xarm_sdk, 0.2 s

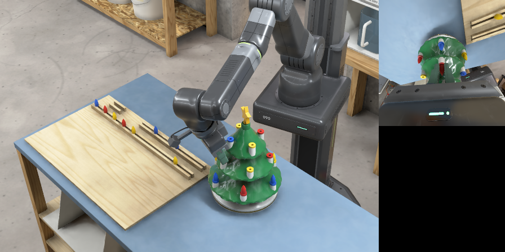R 627 -9 159, -29 21 -93, -58 -81 0, 12. Base. Camera 1756 581 1298, -67 -40 -63, -49 87 -4
arm.set_servo_cartesian([626.6, -9.5, 159.1, -179.9, 21.0, -35.5])
arm.set_gripper_position(91)
base.move(0.0, 0.0, 0.0)

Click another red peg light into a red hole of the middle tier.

arm.set_servo_cartesian([626.3, -9.3, 159.1, -179.8, 21.2, -35.5])
arm.set_gripper_position(200)
base.move(0.2, 0.0, 0.0)
